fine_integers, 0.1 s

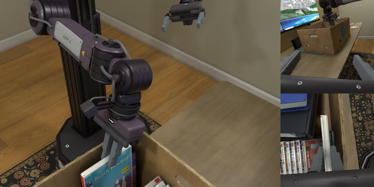R 608 -442 231, -2 -34 -94, -100 6 0, 13. L 386 77 282, 47 -88 -7, -85 -44 -27, 110. Camera 1002 -741 828, -54 55 -64, 71 70 0
60779,-44194,23107,19666,-20913,3489,1305,38571,7723,28216,15418,-12391,16984,11000

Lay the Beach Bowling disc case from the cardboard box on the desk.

60779,-44207,25986,19686,-20898,3502,0,38573,7721,28212,15413,-12396,16994,11000
